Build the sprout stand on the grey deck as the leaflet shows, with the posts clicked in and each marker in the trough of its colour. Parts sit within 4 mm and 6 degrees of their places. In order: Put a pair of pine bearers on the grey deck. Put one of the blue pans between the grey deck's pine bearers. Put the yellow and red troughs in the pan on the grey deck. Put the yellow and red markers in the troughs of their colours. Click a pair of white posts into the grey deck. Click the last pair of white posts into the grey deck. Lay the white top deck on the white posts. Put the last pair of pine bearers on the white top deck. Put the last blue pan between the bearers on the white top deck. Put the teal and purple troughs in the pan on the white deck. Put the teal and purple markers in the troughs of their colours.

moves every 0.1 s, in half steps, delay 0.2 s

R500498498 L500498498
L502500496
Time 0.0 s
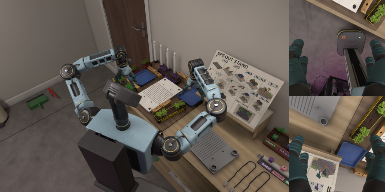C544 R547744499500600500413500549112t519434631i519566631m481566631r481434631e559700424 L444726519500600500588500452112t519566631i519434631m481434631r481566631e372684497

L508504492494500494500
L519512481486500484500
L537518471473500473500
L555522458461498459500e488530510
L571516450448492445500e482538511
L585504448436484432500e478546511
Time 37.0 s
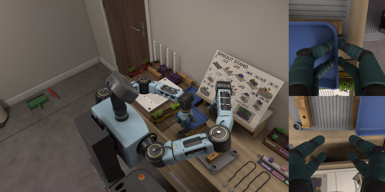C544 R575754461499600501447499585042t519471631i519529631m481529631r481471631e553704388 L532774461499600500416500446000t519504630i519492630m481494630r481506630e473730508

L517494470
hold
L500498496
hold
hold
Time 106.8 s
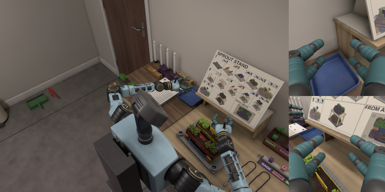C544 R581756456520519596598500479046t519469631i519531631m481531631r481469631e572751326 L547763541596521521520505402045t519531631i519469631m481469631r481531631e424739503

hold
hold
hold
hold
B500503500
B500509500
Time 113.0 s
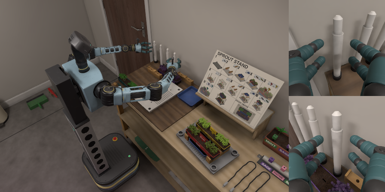C544 R529765616521519596598500478046t519469631i519531631m481531631r481469631e487731497 L482765675596520521521500402045t519531631i519469631m481469631r481531631e357743637

hold
hold
L498496494
hold
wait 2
L500496496
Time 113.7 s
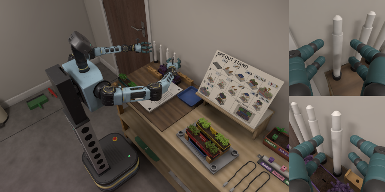C544 R529765616521519596598500478046t519469631i519531631m481531631r481469631e487731497 L481765675596519521521500402045t519531631i519469631m481469631r481531631e357743637

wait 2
R500500512500500498500 L514500500
R503502526 L528504503
R505504534 L538506505500500498500
R505504534 L536508505
R503504528 L532506503
R503502524 L526504501
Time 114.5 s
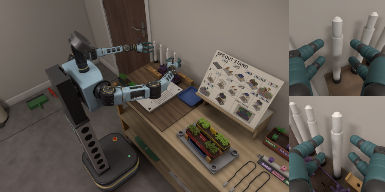C544 R530766620521519596598500478046t519469631i519531631m481531631r481469631e485731502 L485766676596519521521500402045t519531631i519469631m481469631r481531631e362746635

R500500516 L518500499
hold
L502498498
Rt500505500i500495500m500495500r500505500 Lt500495500i500505500m500505500r500495500
hold
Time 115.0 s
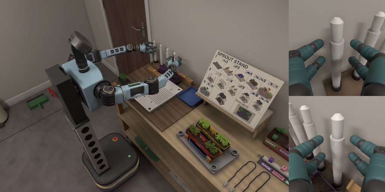C544 R530767625521519596598500479046t519469631i519531631m481531631r481469631e482730509 L491767677596519521521500402045t519531631i519469631m481469631r481531631e369749632

Rt500506500m500495500r500505500 Lt500494500i500506500m500505500r500495500
Rt500506500i500495500m500495500r500505500 Lt500494500i500506500m500505500r500495500
Rt500506500i500495500m500495500r500505500 Lt500494500i500506500m500505500r500495500
Rt500506500i500495500m500495500r500506500 Lt500494500i500506500m500505500r500495500
Rt500506500i500496500m500495500r500506500 Lt500494500i500506500m500505500r500495500
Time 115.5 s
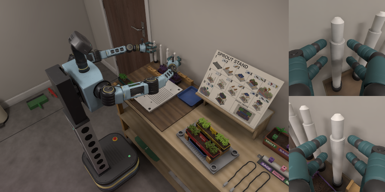C544 R531767625521519596598500478034t519476631i519526631m481525631r481474631e482730509 L491767677596519521521500402032t519524631i519475631m481475631r481526631e369749632

Rt500506500i500496500m500495500r500506500 Lt500494500i500506500m500505500r500495500
Rt500506500i500496500m500495500r500506500 Lt500499500i500501500m500505500r500495500
Rt500501499i500501500m500501500r500506500 Li500501499m500503500r500495500
Rt500509496i500489496m500488496r500512496 Lt500497499i500504499r500499500
Rt500525487i500464481m500464480r500534480 Lt500480491i500528487m500526488r500476488
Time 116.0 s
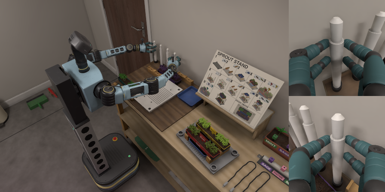C544 R531767625521519596598500478021t519483632i519521631m481520631r481482631e482730509 L491767677596519521521500402021t519518632i519481632m481481632r481519631e369749632

Rt500536475i500449459m500449457r500548458 Lt500466480i500547467m500545468r500456469
Rt500539471i500447451m500447449r500550450 Lt500459469i500553447m500552448r500449450
Rr500549451 Lt500461471m500552449r500450452
hold
R498496498 L500494496r500451453
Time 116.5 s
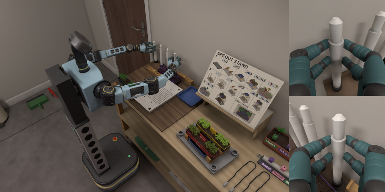C544 R531767625521520596598499478016t519487630i519519631m481518631r481486630e482730509 L491767677596519521521500402016t519515630i519483631m481483631r481515630e369749632

R498480498 L500478496
R498462496 L498460494
R496446492 L494444494
R494440484 L486436490
R491438468 L470434487
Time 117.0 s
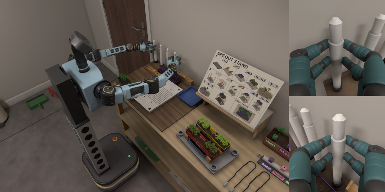C544 R531764625521520596598499478016t519487630i519519631m481518631r481486630e483727508 L491764677596519521521500402016t519514630i519483631m481483631r481515630e367745634

R487434448502502500500 L451434475
R478436427502506500500 L439442450
R471438407502512500500 L430452422
R467440393500518500500e508548374 L427462400
R467440383500522500500 L427468390
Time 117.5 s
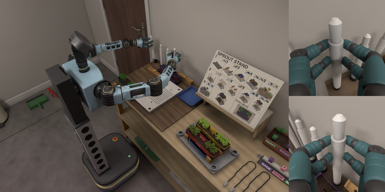C544 R529752618523519595597500477016t519487630i519519630m481518631r481486630e488724496 L484752674596519521521500402015t519514630i519483631m481483631r481515630e358739639

R467438379502526498500t500537473i500448450 L427472386
R467442379502526498500 L427474386500502500500
R467442379502526498500 L427474386t499462473i500553447m500551448
R467444381500526500500e477486399 L429476386
R465444381500526500500e475470407 L431478392
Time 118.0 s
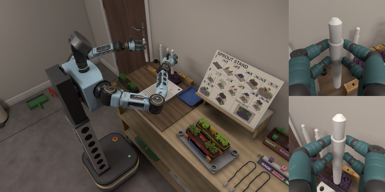C544 R522739592539519590592500460016t519487630i519519630m481518631r481486630e486733465 L468745650596519521521500402015t519514630i519483631m481483631r481515630e338748634

R465446383500526500500 L437480400500502498500
R467450391500524500500 L450484421e462496491
R471456401500522500500 L462488441500502500500
R478466423500518500500 L477492467
R484476442500514500500
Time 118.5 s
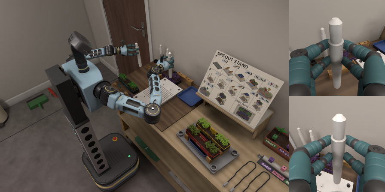C544 R516728570554519582584499445016t519487630i519519630m481518631r481486630e482728449 L456741631596518520521500402015t518514630i519483631m481483631r481515630e329749632

R491484468
R496492484 L498500498
hold
L498500498
hold
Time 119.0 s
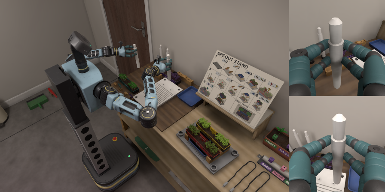C544 R513723558561519577578499438016t519487630i519519630m481518631r481486630e477723440 L453740627596519520520500402015t518514630i519483631m481483631r481515630e327747632

hold
hold
hold
L498502500t500463474
L498502502
Rt499537474m500448449
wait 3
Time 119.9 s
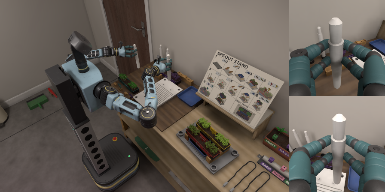C544 R513723558561519577578499438016t518487630i519519630m481518631r481486630e477723440 L453741627596519520520500402015t518514630i519483631m481483631r481515630e327747631

B499497500
B497491500
L498498496 B495483500
B494476500
B492469500
B490463500
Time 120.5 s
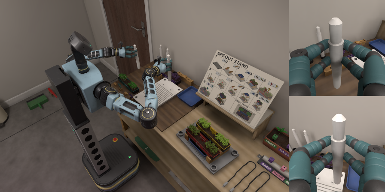C544 R514723554561519577578499438016t518487630i519518630m481518631r481486630e479723434 L454741623596519520520500402015t518514630i519483631m481483631r481515630e329747626

Li500553446m500551447r500451454 B488457501
B486451501
B485446500
B484442500
B483438500
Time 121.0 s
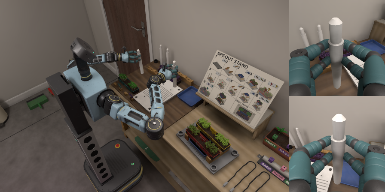C544 R522723534561519577578499438016t518487630i519518630m481518631r481486630e488723412 L463741602596519520520500402015t518514630i519483631m481483631r481515630e338747603

R500500498 B482434501
Rt500536475i500448449m500448448 B481431500
B480429500
B480428500
B480427501
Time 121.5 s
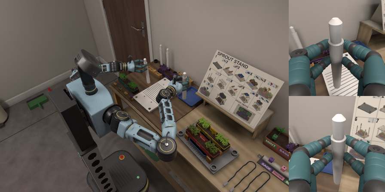C544 R536723501561519577578499438016t518487630i519518630m481518631r481486630e502723379 L476741570596519520520500402015t518514630i519483631m481483631r481515630e351747570

B480427501
B480427501
Lt500463475m500551446 B480429500
B481431500
B481433500
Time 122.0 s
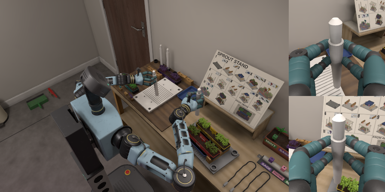C544 R549723468561519577579500438016t518487630i519518630m481518631r481486630e514723350 L489741537596519520521500402015t518514630i519483631m481483631r481515630e363747541

B482436501
B483440501
B485445500
B486450500
B488456500
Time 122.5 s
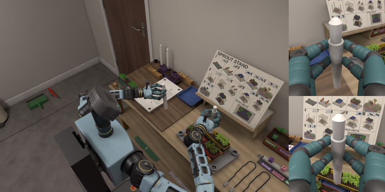C544 R562723435561519577579500438016t518487630i519518630m481518631r481486630e527723317 L502741504596519520521500402015t519514630i519483631m481483631r481515630e376748508

B490461501
B491468500
B493474500
B495481500
B497488500
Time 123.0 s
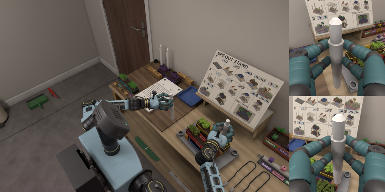C544 R571723414560519577579500438016t518487630i519518630m481518631r481486630e536723296 L511741483596519520521500402015t519514630i519483631m481483631r481515630e385747486

hold
hold
hold
R510514510 L516502506
R526530515 L538506507
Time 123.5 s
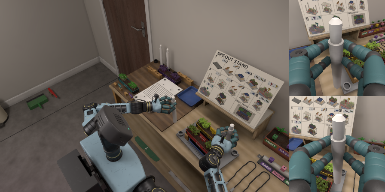C544 R573723409561519577579500438016t518487630i519518630m481518631r481486630e538723291 L513741477596519520521500402015t519514630i519483631m481483631r481515630e387747481

R547554531498500502500 L568514514500500502500
R561568542t500536477 L589520521t500463476i500552445
R569580550496500502500 L603522525500500504500
R572584552496500500500 L611524527e612526495
R569584550496500500500 L613524527502500504500e612514493
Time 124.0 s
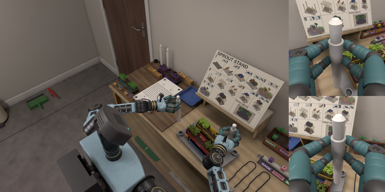C544 R581732415560520577579500438016t518486630i519518630m481518631r481486630e542729298 L525743481596520520521500402015t519515630i519483631m481483631r481515630e402755481

R563578546 L613524527e610504491
R551562537498502500500e507544552 L607522525502500502500
R537546527 L597520523
R520526515 L577514518500500502500
L554510514
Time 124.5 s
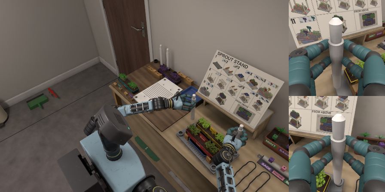C544 R595748425560522577579499438016t519486630i519518630m481518630r481486630e544738309 L549749487595522520520502402015t519515630i519483631m481483631r481515630e424756479

R500502502500500500500 L530506507
R498498500
hold
hold
hold
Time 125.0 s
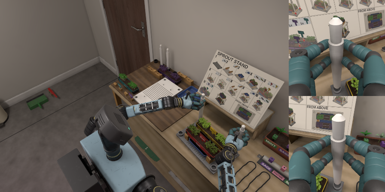C544 R597751426561523576578499438016t519486630i519518630m481518630r481486630e544739310 L558751489595523520520502402015t519515630i519483631m481483631r481515630e431755477

R498518498 L496518502
R498536496e488532502 L496536502502498500500
R498546496e486540504 L496544500
R498540496e486538504 L498538498
R498532498e488530504 L498532498
R498528498e488528506 L498526498
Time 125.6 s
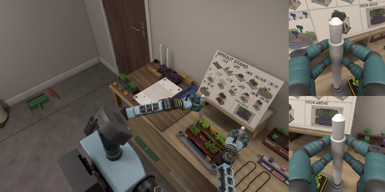C544 R597756426561523576578499438016t519486630i519518630m481518630r481486630e542744310 L558757489595523521521502402015t519515630i519483631m481483631r481515630e430758475

L496518500
hold
hold
hold
hold
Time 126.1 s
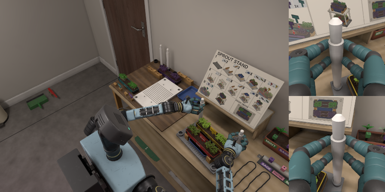C544 R597761426561522576578499438016t519486630i519518630m481518630r481486630e541747311 L558761489595523521521502402015t519515630i519483631m481483631r481515630e430760474

R498506500 L498506500t500464477m500551445
R498514500 L498514500
Rt500536477i500449448e494514504 L498522500
L498524500
L496528500
R498500500 L496534500
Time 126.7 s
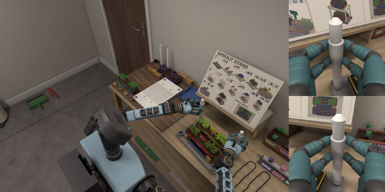C544 R598763426561522576578499438016t519486630i519518630m481518630r481486630e540749311 L558763489595522521521502402015t519515630i519483631m481483631r481516630e430761473

L498536502
R500504502 Lt499461471i500552448m500551450r500451452
R502512504 L502524504
R500522504e492516502 L500514502
R502530504e490520502 L500506502
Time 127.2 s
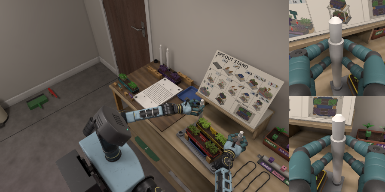C544 R597763425561522576578499438016t519486630i519518630m481518630r481486630e540750312 L558764489596520521521503402015t519514630i519483631m481483631r481515630e430761473

R502536502e488520502 L500498502
R500536500t500538470i500449452m500448451r500549450e492516502 L500498502
Re494510500 L500498502
R500526498496500504500 L500498502
R500516498
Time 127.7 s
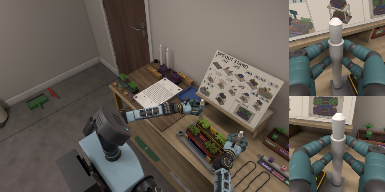C544 R597763426561520577579498438016t520487630i519518630m481518630r481486630e539752312 L558763489595522521521502402015t519515630i519483631m481483631r481515630e430761473

R500508498
R500500498
R500498498 L498494500
L496490500
hold
